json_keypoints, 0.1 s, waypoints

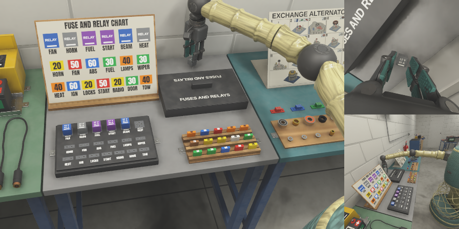R 997 -403 863, 0 0 -100, 100 4 0, 36. Base. Camera 109 450 1747, 53 -46 -71, -60 -79 6
{"arm": {"points": [998.0, -402.4, 982.9, 969.5, -403.7, 863.0, 1025.4, -401.3, 862.8]}, "base": [0.0, 0.0, 0.000]}

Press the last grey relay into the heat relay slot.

{"arm": {"points": [997.8, -402.1, 971.7, 968.8, -404.1, 851.8, 1026.6, -401.6, 851.7]}}
